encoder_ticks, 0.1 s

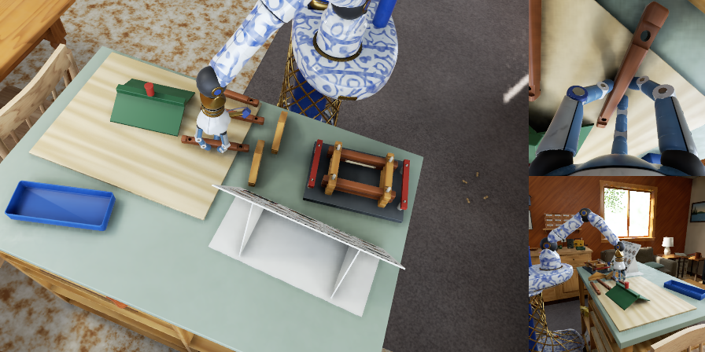R joints 32 47 -19 94 20 43 -47, 412 -361 27, 0 0 -100, 97 -24 0, 24, tips 0 -13 148, 20 14 148, -13 19 149. Torso joints 571. Base. Camera 1101 -265 1022, -51 5 -86, -3 100 7
2411,2580,1828,3114,2281,2539,1518,24,0,-13,148,20,14,148,-13,19,149,571,0,0,2048

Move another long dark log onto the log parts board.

2412,2581,1828,3112,2282,2541,1517,9,0,-9,147,10,3,142,-9,13,147,571,0,0,2048
